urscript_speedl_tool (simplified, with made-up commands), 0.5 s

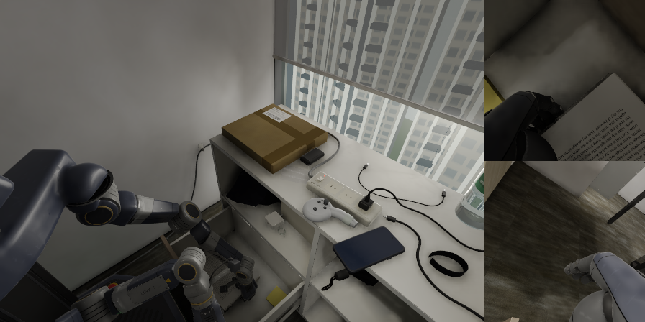R -109 816 228, 1 100 3, 38 2 -93, 96, tips 15 -12 123, 21 106 124, 4 106 125, -13 107 122, -28 104 102. L -98 1193 519, -40 76 51, -47 -65 60, 61, tips 15 -10 124, 21 -89 125, 4 -84 126, -12 -86 121, -28 -87 109. Camera 1287, -5 66 75, 100 7 0

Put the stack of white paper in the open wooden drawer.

right: speedl(in_tool([0.000, 0.000, 0.000, 0.00, 0.00, 0.00]), a=5)
right: rq_move(0)
right: set_thumb([0.000, 0.000, 0.000])
right: set_index([0.000, 0.000, 0.000])
right: set_middle([0.000, 0.000, 0.000])
right: set_ring([0.000, 0.000, 0.000])
right: set_little([0.000, 0.000, 0.000])
left: speedl(in_tool([0.000, -0.019, -0.022, 0.12, 0.00, 0.00]), a=5)
left: rq_move(80)
left: set_thumb([0.000, 0.007, 0.000])
left: set_index([0.000, -0.003, 0.001])
left: set_middle([0.000, -0.010, -0.001])
left: set_ring([-0.001, -0.005, -0.001])
left: set_little([0.000, -0.006, 0.000])
